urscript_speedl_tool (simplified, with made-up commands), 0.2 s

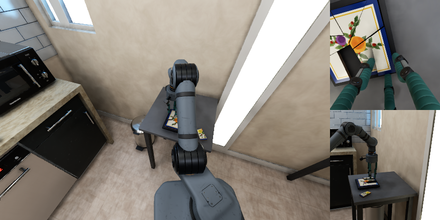R 57 682 613, -1 100 0, -99 -1 -14, 44. Base. Camera 1548, 0 74 67, 100 0 0

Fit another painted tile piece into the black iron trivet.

speedl(in_tool([-0.002, -0.001, 0.017, 0.00, 0.00, 0.00]), a=5)
rq_move(179)
set_base([0.000, 0.000, 0.00])
